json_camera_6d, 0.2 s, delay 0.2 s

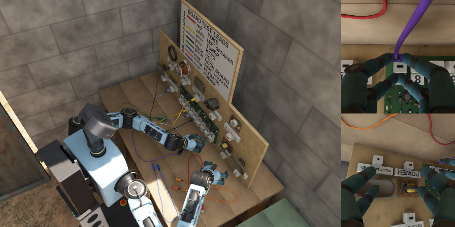R 217 274 1310, 44 3 90, -80 -46 40, 65, tips 19 -41 131, 19 41 131, -19 41 131, -19 -41 131. L 169 162 1527, 74 8 67, -46 -66 59, 10, tips 19 12 129, 19 -15 131, -19 -5 130, -19 5 130. Base. Camera 1318, 0 -66 -75
{"right": {"position": [0.217, 0.274, 1.310], "rotation": [-0.422, 0.889, 0.176, -0.795, -0.457, 0.399], "gripper": 0.065, "thumb": [0.019, -0.041, 0.131], "index": [0.019, 0.041, 0.131], "middle": [-0.019, 0.041, 0.131], "ring": [-0.019, -0.041, 0.131]}, "left": {"position": [0.169, 0.162, 1.527], "rotation": [-0.491, 0.745, 0.452, -0.460, -0.662, 0.591], "gripper": 0.010, "thumb": [0.019, 0.012, 0.129], "index": [0.019, -0.015, 0.131], "middle": [-0.019, -0.005, 0.130], "ring": [-0.019, 0.005, 0.130]}, "base": [0.000, 0.000, 0.000]}

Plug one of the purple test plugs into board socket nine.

{"right": {"position": [0.217, 0.274, 1.310], "rotation": [-0.422, 0.889, 0.176, -0.795, -0.456, 0.399], "gripper": 0.065, "thumb": [0.019, -0.041, 0.131], "index": [0.019, 0.041, 0.131], "middle": [-0.019, 0.041, 0.131], "ring": [-0.019, -0.041, 0.131]}, "left": {"position": [0.177, 0.150, 1.526], "rotation": [-0.416, 0.738, 0.532, -0.406, -0.674, 0.617], "gripper": 0.000, "thumb": [0.019, -0.013, 0.115], "index": [0.019, 0.024, 0.103], "middle": [-0.019, 0.030, 0.101], "ring": [-0.019, -0.031, 0.101]}, "base": [0.000, 0.000, 0.000]}
